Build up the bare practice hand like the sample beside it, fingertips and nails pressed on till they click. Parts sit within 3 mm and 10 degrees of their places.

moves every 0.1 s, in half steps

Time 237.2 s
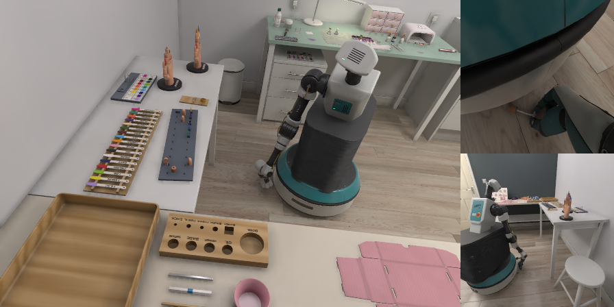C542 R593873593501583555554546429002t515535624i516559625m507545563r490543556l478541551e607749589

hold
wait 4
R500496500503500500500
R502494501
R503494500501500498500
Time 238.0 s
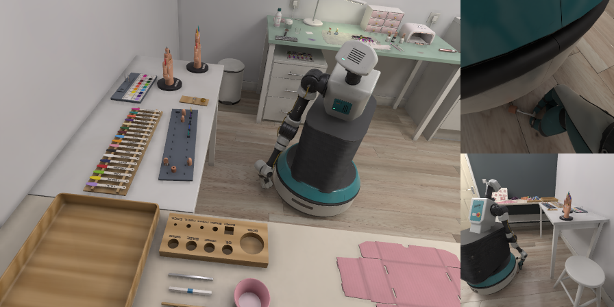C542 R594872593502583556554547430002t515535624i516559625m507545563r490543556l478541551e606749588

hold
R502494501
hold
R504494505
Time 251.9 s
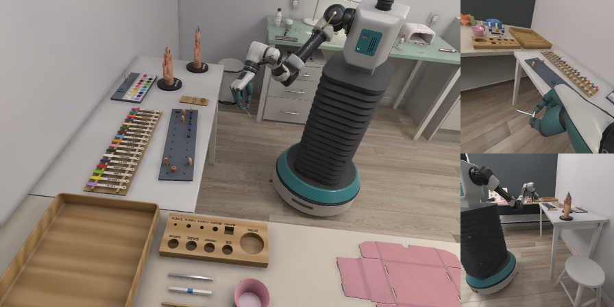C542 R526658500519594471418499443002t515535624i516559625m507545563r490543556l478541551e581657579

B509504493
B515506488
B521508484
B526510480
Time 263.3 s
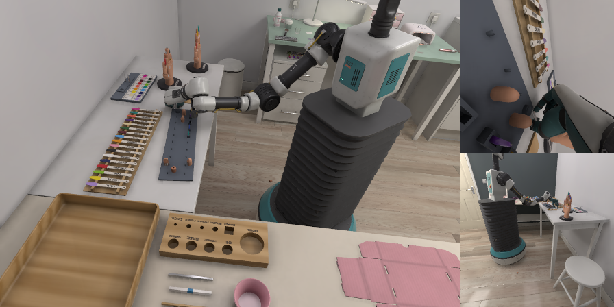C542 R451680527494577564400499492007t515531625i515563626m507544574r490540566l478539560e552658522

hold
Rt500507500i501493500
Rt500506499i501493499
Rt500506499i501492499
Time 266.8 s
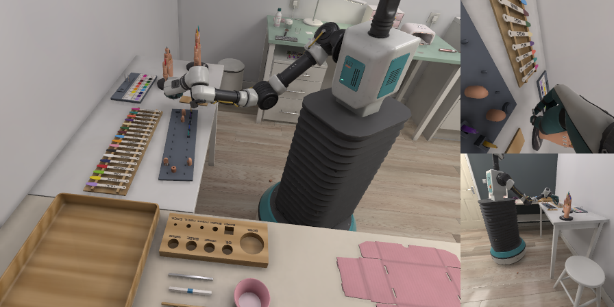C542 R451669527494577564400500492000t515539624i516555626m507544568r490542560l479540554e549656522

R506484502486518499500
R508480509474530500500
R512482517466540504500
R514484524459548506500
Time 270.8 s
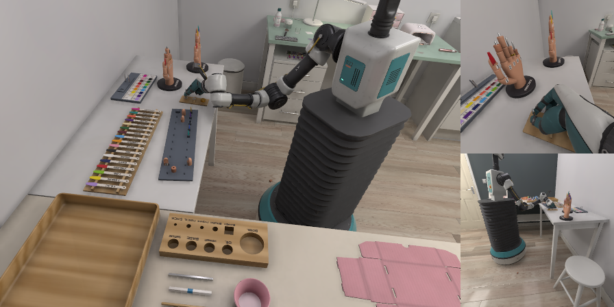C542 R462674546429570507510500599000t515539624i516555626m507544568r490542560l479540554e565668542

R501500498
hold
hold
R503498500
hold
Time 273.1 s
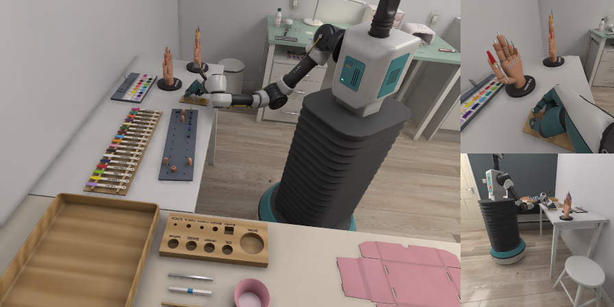C542 R462675546429570507510500599004t515534624i516561626m507543572r490540563l479539557e565668542

Rm500500502l500500502
Ri499502500
Rr500500501
Rt500497500i499504500l500500501
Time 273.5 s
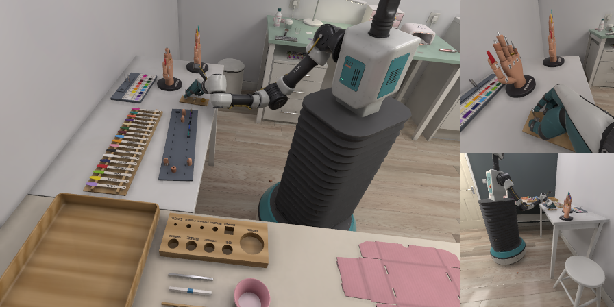C542 R462675546429570507510500599008t515530624i515563626m507543574r490540566l479539559e565668542

Ri500503500
hold
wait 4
R504494498
R507492498
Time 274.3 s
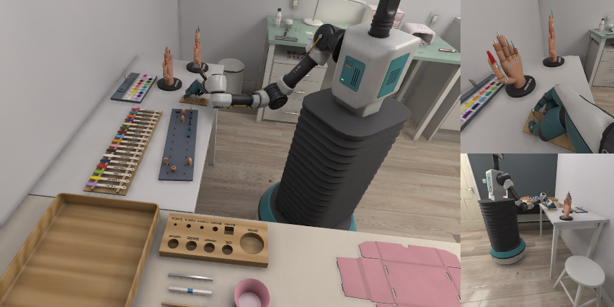C542 R462675546429570507510500599012t515528624i515566625m507543574r490540566l479539560e565668542

R511488499
R514484498
R520478498
R525474497
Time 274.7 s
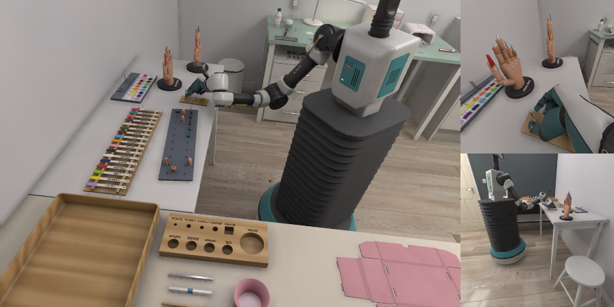C542 R465673546429570507510500599012t515528624i515566625m507543574r490540566l479539560e566669543

R532468497
R535464497
R535462497
R531466496
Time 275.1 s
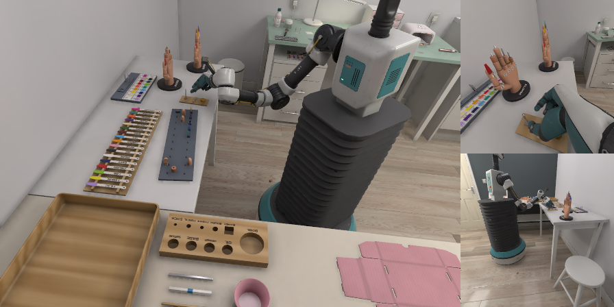C542 R471666546429570507510500600012t515528624i515566625m507543574r490540566l479539560e568670544

R525474497
R518482496
hold
R504494498
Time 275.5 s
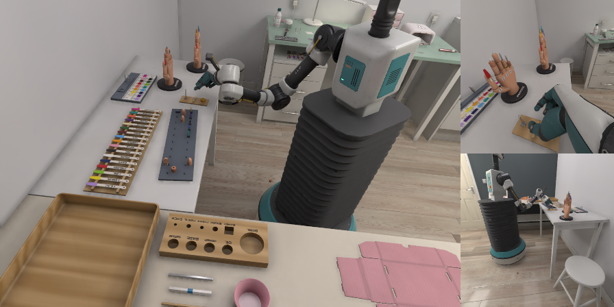C542 R475663545429570507510500599012t515527624i515566625m507543574r490540566l479539560e569670544

hold
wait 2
B494498503
B485496509
B473492516
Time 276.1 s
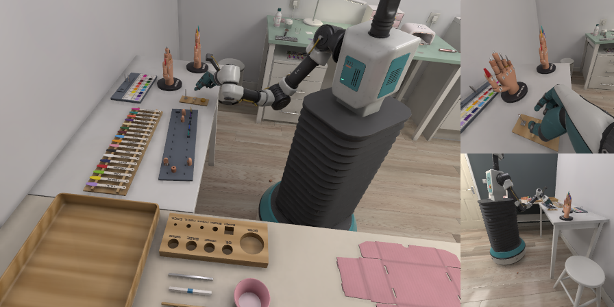C542 R475663545429570507509499600012t515527624i515566625m507543574r490540566l479539560e570670545

B464489522
B455486527
B448484531
B442481535
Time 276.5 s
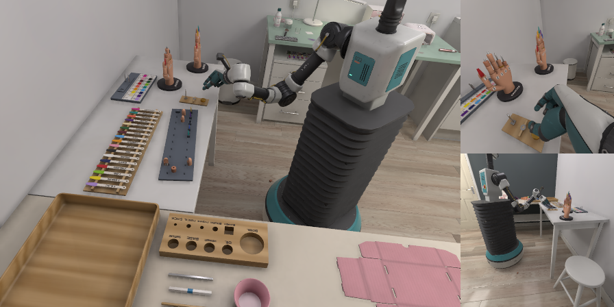C542 R485663547429570502502500600012t515527624i515566625m507543574r490540566l479539560e579670555

B438480538
B436479539
R501496498 B434479540
B436479538
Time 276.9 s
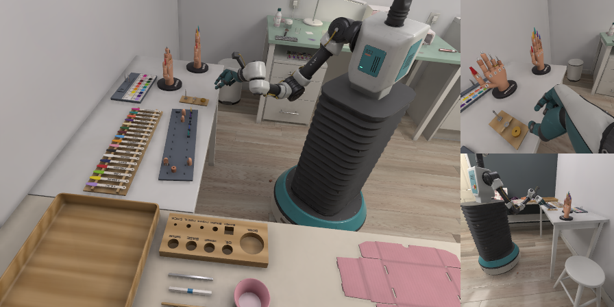C542 R499663551429570494491500600012t515527624i515566625m507543574r490540566l479539560e591670568

B439480537
B444482534
B449484531
B457487526
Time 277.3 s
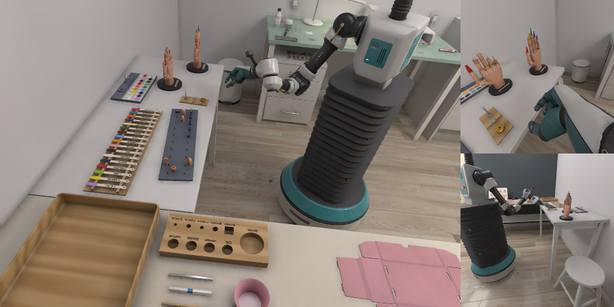C542 R510663556430570486481500598012t515527624i515566625m507543574r490540566l479539560e601670582

B466489521
B476492515
B486496509
B495498504
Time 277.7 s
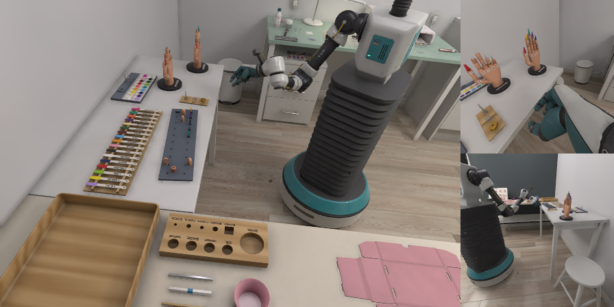C542 R516662559431570483476500597012t515527624i515566625m507543574r490540566l479539560e605670589

B496497504
B491493508
B484489514
B478484520
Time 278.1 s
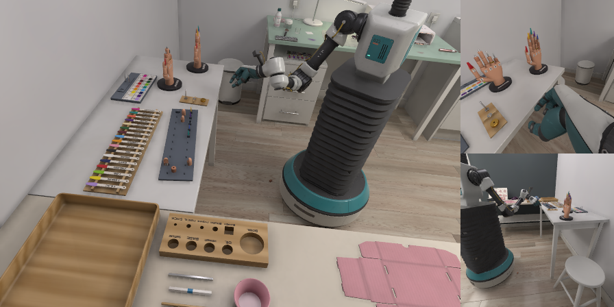C542 R516663558431570482474499597012t515527624i515566625m507543574r490540566l479539560e604670592

B472480525
B468477529
B465474532
B462471535
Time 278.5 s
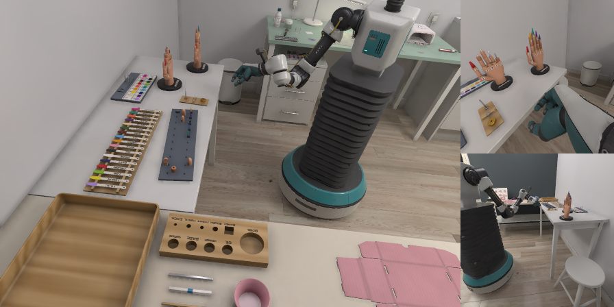C542 R518663561432570477467500595012t515527624i515566625m507543574r490540566l479539560e604670601

B459469537
B457468539
B456467540
B456466541
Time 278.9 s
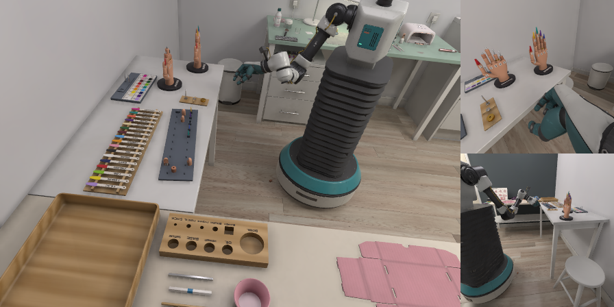C542 R521663564436570469456500590012t515527624i515566625m507543574r490540566l479539560e601670614

B457466541
B457467540
B459469538
B462471535
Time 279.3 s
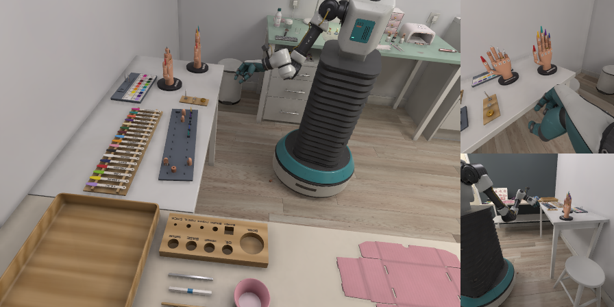C542 R523663568440570462446500584012t515527624i515566625m507543574r490540566l479539560e598670626

B464473533
B468476529
B473480524
B478484520
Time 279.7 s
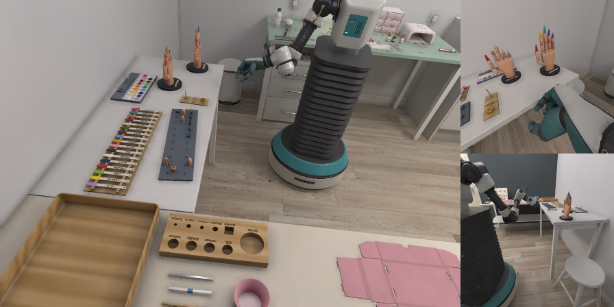C542 R524663571443570457440500580012t515527624i515566625m507543574r490540566l479539560e594670635

B484488516
B489492511
hold
hold
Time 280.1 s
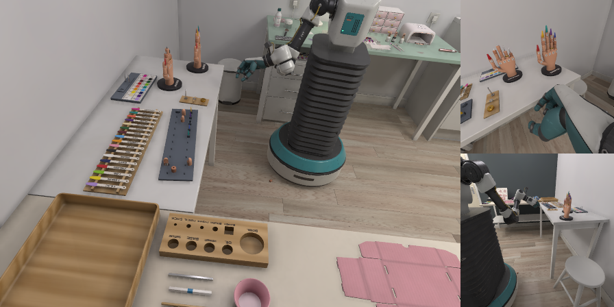C542 R525663572445570455436500577012t515527624i515566625m507543574r490540566l479539560e592670638

hold
hold
hold
hold
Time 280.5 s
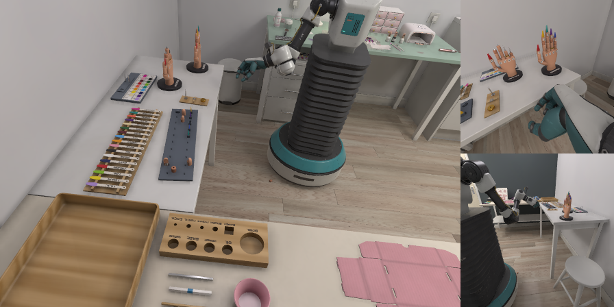C542 R525663572445570455436500577012t515527624i515566625m507543574r490540566l479539560e592670638

hold
hold
hold
R504502498504496498500t500494500i500505500
R505510496508492496500
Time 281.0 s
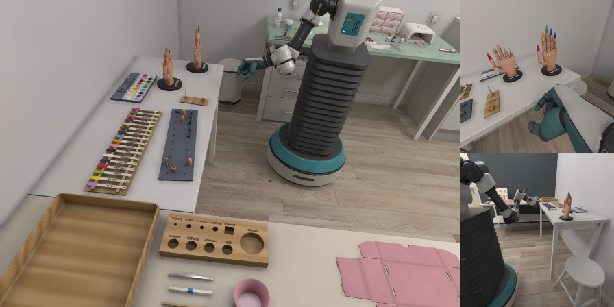C542 R525663572446571455436499577014t515526624i515567625m507543574r490540566l479539560e592670638

R506522492513486493500
R509534489520478490500i500502500
R513546487525472487500
R517558485529464485500
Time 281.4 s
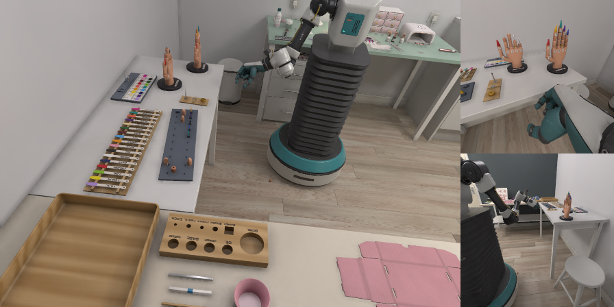C542 R527671569457580458425494566021t515522624i515571625m507543574r490540566l479539560e593671639

R521570483535456481500
R526578482540450481500
R532588485543444478500
R539594489543438478500
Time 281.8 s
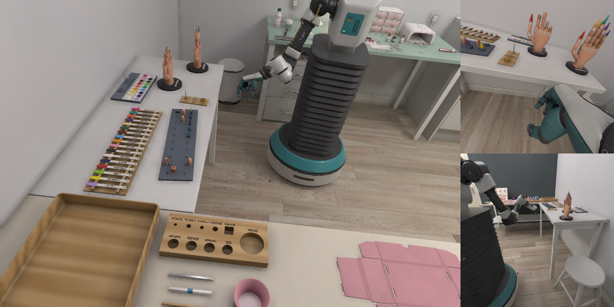C542 R531685567478593469409491540021t515522624i515572625m507543574r490540566l479539560e595672641

R541594496540436478500
R546592500538434477500
R548590504534434479500
R548588507530434481500
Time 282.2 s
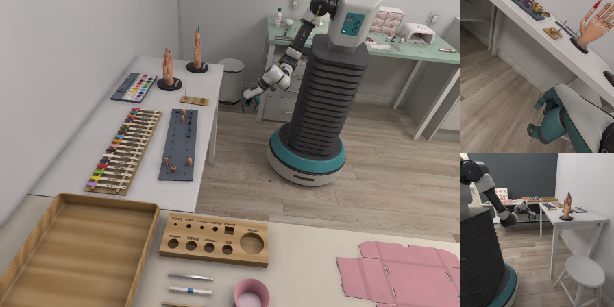C542 R542708567505600496401505489021t515522624i515572625m507543574r490540566l479539560e598673644

R549584512528434481500
R550580514524434483500
R551580517519434482500
R551576519516436482500
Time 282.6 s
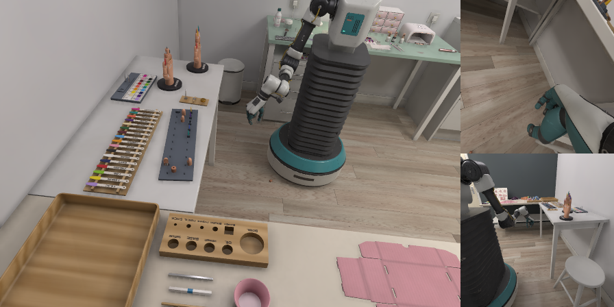C542 R552726570514597519418522448021t515522624i515572625m507543574r490540566l479539560e600675647

R550574524512436484500
R550572524509436485500
R549568525507438488500
R550564527504440488500
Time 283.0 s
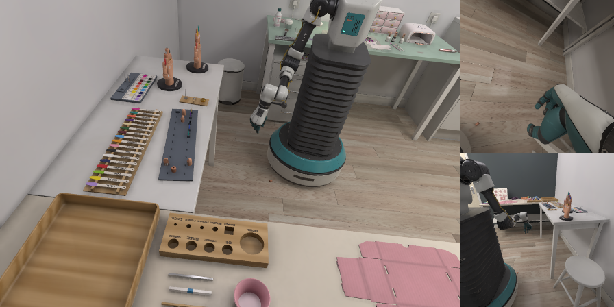C542 R562741575513594533451535420021t515522624i515572625m507543574r490540566l479539560e603676650

R552562528499440489500
R549562528496442489500
R548560530495444491500
R546556528492446494500
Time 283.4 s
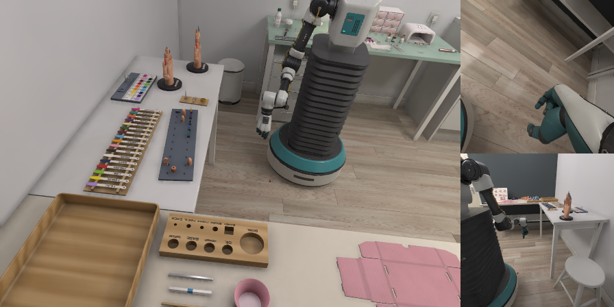C542 R572755581506593536490536407021t515522624i515572625m507543574r490540566l479539560e606677653

R546554528489448494500
R545552530486452495500
R543552529485454496500
R542550530483454499500
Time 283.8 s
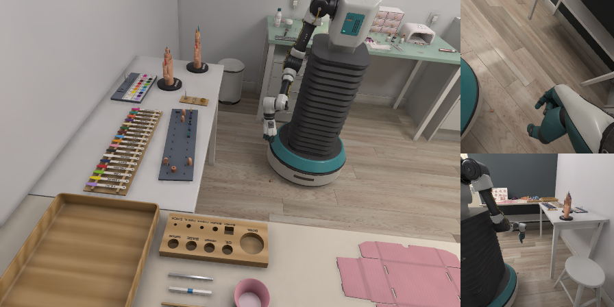C542 R581766586498596528524528407021t515522624i515572625m507543574r490540566l479539560e608677656

R542546530482456501500
R541544532482460504500
R538542529482464504500
R533536526484468505500
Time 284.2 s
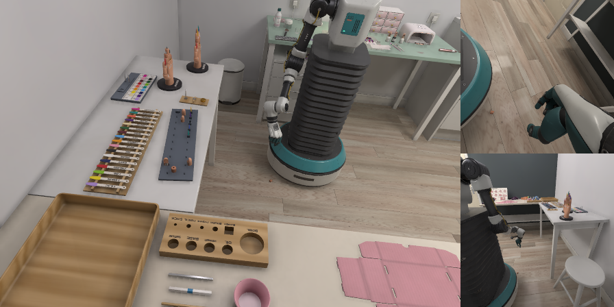C542 R589776592490599514550517415021t515522624i515572625m507543574r490540566l479539560e611678660

R527530524485472506500
R522524520487478507500
R519518518488482506500
R516514515492486504500
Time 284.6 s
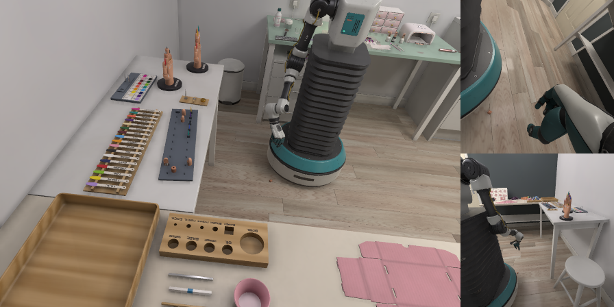C542 R593782596484599502563512423021t515522624i515572625m507543574r490540566l479539560e613678662

R510510510495490504500
R507506508496494502500
hold
R502498501
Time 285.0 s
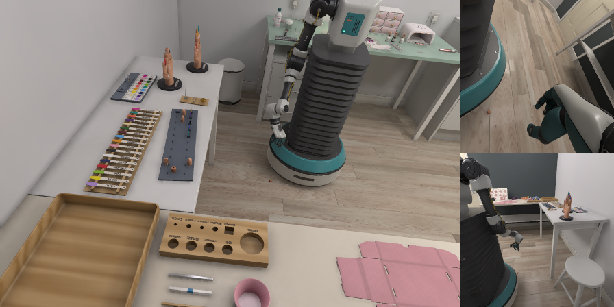C542 R595784597483598498566511426021t515522624i515572625m507543574r490540566l479539560e614678663

hold
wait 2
R502502501
R503512502e499514502
R502524504e499528504
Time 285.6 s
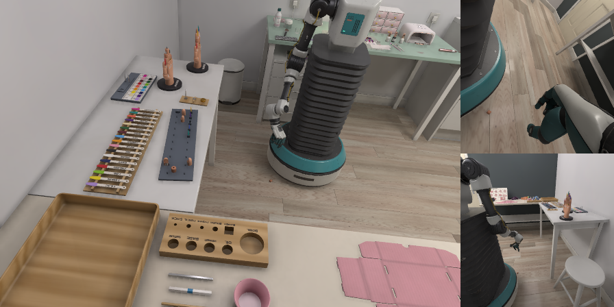C542 R595785597483598498566510426021t515522624i515572625m507543574r490540566l479539560e614679662

R502536504e499542507
R500542503e498546503
R502550501502500501500e496548495
R502552501e496548492
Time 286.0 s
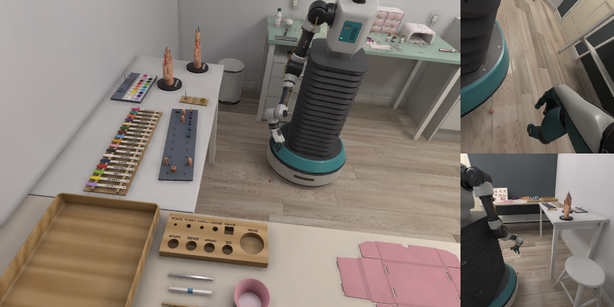C542 R595795598483598499566511426021t515522624i515572625m507543574r490540566l479539560e614688662

R502546501500500500500e497546498
R500540503e498546503
R500536500500500500500e498544506
R502540501e499546504
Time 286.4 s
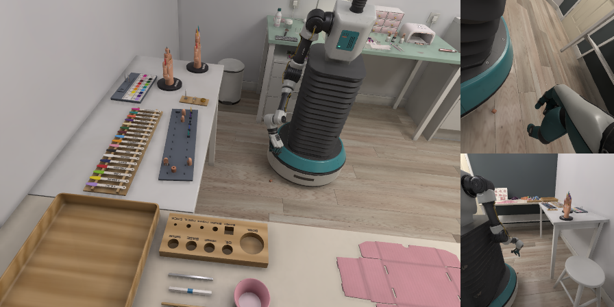C542 R595805599483599500566511426021t515522624i515572625m507543574r490540566l479539560e613697662

R500538500e498548506
R500540503e498548506
R502538501e498546506
R502542501e498546503
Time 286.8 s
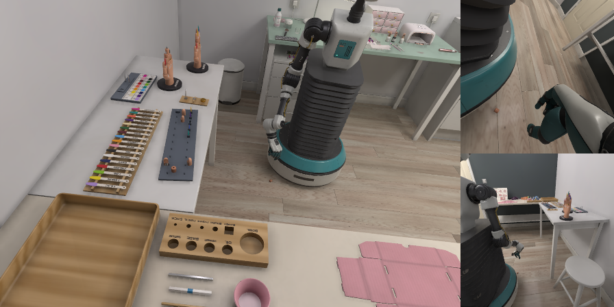C542 R595814599483599500566511426021t515522624i515572625m507543574r490540566l479539560e613707664

R500540500500500500500e498546503
R500538500e498548506
R500538500e498548509
R502540501e497548508
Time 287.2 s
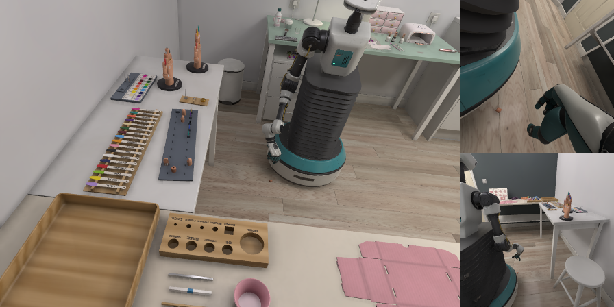C542 R595823599483599500566511426021t515522624i515572625m507543574r490540566l479539560e613716665

R500540500e498548506
R500540500e496548505
R500540500e496548505
R500538497e496546505
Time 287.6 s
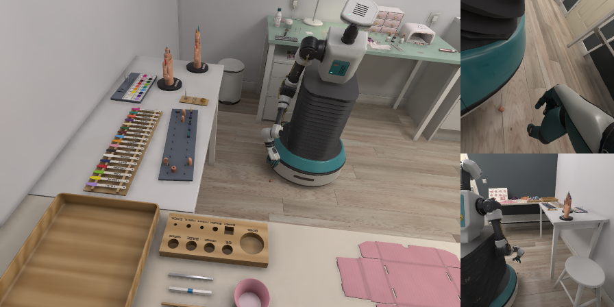C542 R595832599483599500566511426021t515522624i515572625m507543574r490540566l479539560e613726666

R500536497e496548505
R500538497e496548505
R500536497e497548508
R499528494497500500500e496546512
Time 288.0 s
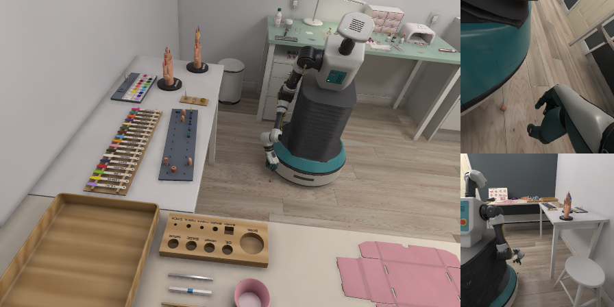C542 R595840598483599500566511426021t515522624i515572625m507543574r490540566l479539560e612736667

R499520494e496538512
R499508494e498522506
R499498494499500502500
hold
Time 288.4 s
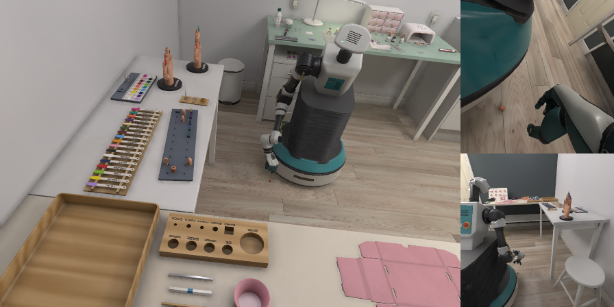C542 R595842597483598499566511426021t515522624i515572625m507543574r490540566l479539560e612741669

hold
hold
hold
R502508501t501503500i500497500
